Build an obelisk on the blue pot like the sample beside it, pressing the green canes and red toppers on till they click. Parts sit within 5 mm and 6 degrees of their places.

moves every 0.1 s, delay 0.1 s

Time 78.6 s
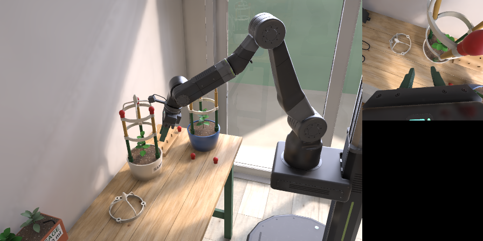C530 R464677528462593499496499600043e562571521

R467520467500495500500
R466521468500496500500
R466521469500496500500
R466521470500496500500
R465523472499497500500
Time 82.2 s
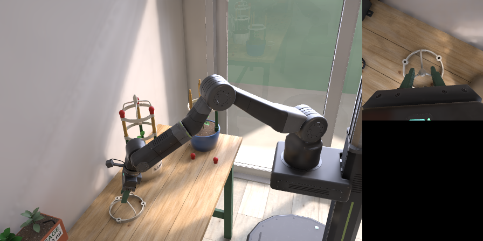C530 R424721492464593494483500598032e521614501

R502500500
hold
hold
R502495501
R503485501
R508473504
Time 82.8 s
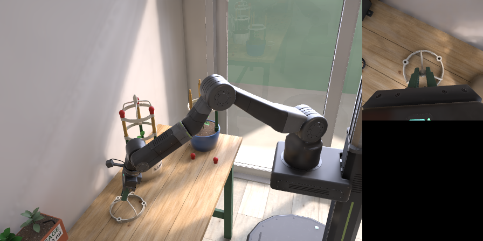C530 R424721492464593494483500598017e521613501

R518465509
R527463514
R533463517500501500500
R537466519
R539468521500501500500
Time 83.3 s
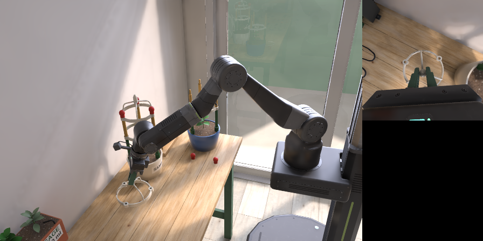C530 R434703498464593494483500599017e532596505

R540469522
R540470523500501499500
R540471523500502499500
R539471524
R538470525500502500500
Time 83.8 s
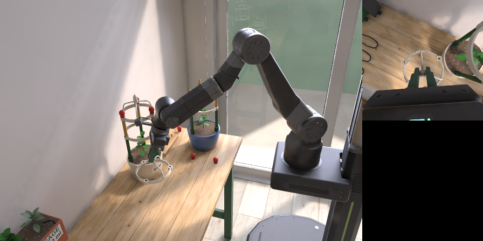C530 R456686511464593494485500599017e552577514

R537469525500503500500
R536468526500503500500
R534467527501503499500
R531465528501504499500
R527463529500505500500
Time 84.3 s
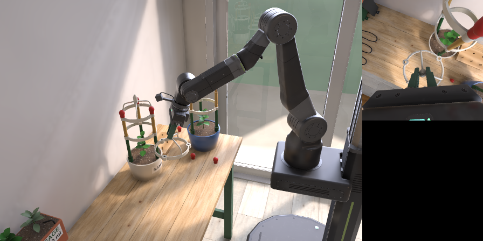C530 R475669525464593496490500600017e575565522

R524462531500505500500
R522463533500505500500
R520464534500507500500
R519464536500508500500
R518466539501508500500
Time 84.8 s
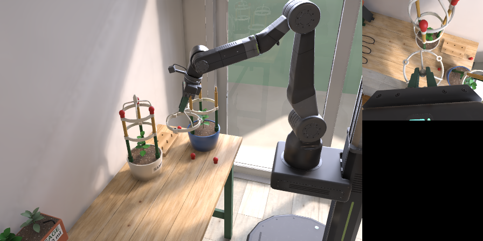C530 R488649543463593500501501600017e594560526

R517469542501509500500
R517473543500510499500
R519477545500510499500
R520480546501511500500
R521483547501511500500
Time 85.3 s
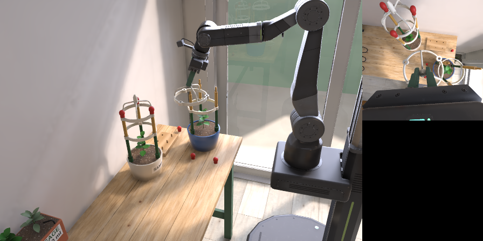C530 R497633567464593506518501598017e602559528

R521487548500511500500
R521492548500512500500
R519500543501511500500
R515508534501509500500
R511514523500506500500
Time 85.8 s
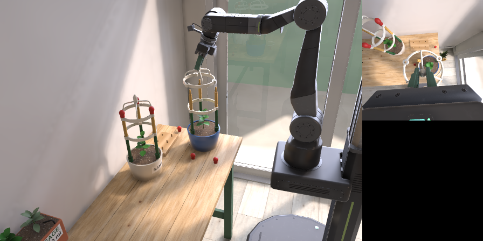C530 R508627593466593514539501592017e602559531

R506515511500503500500
R502511503
R501505500
hold
hold
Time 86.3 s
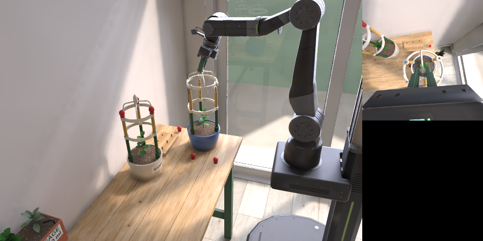C530 R511634600467593516544500590017e600560533

hold
hold
R499500498
hold
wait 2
R500502500
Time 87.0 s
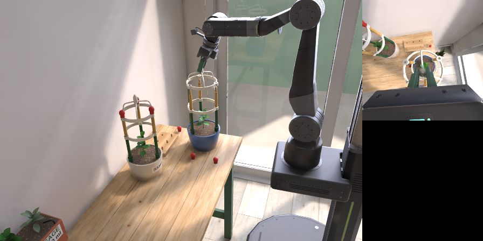C530 R511634599467593516544500590017e600560533

R500504500501500500500
R500506500
R500508500
R501510500
R501511500
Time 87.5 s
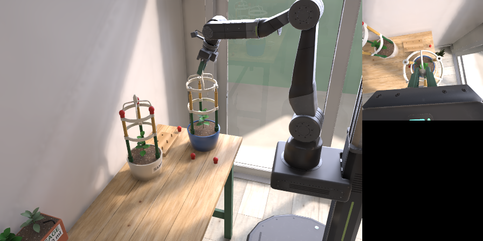C530 R510637600467593516544500590017e599560533

R501511499
R501510499
R500505500
hold
hold
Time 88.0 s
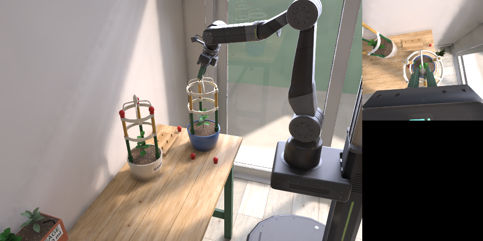C530 R510642600467593516544500590017e598560534

R501501499500499500526
hold
hold
hold
hold
R500500500
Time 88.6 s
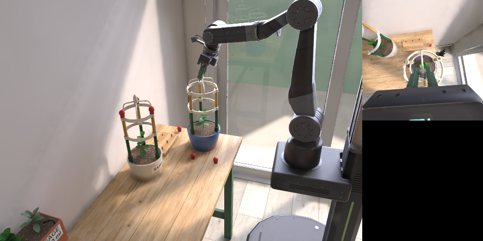C530 R511642600467593516543500590031e598560534

hold
hold
R502488498
R505477497
R513477493
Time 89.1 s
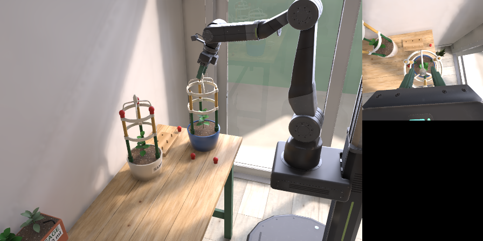C530 R511639599467593516543500590043e599560533

R521483489
R524489488
R522495489
R513499493
hold
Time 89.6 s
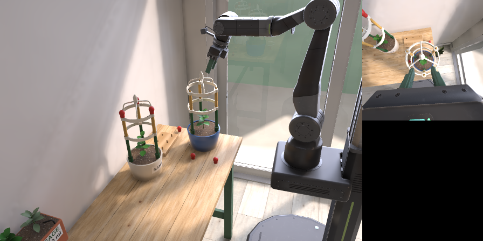C530 R522632594467593516543500590043e610559527

hold
hold
hold
B500506500
B500516500
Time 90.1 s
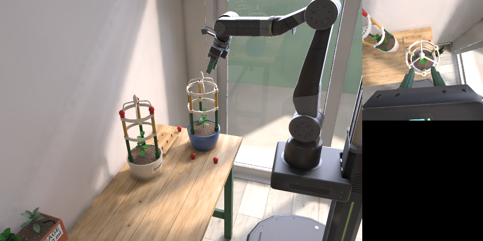C530 R522632594467593516543500590043e611559527

R499499497 B501527500
B501537500
B502546500
B502553500
B502559500
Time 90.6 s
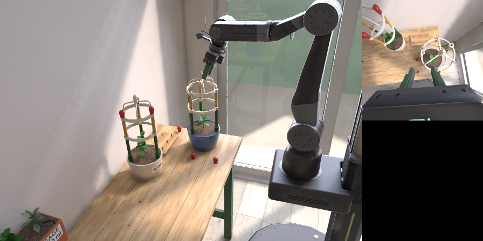C530 R514632576467593516543500590043e605559512

B501563500
B502565500
B502564499
B502562499
B501559500
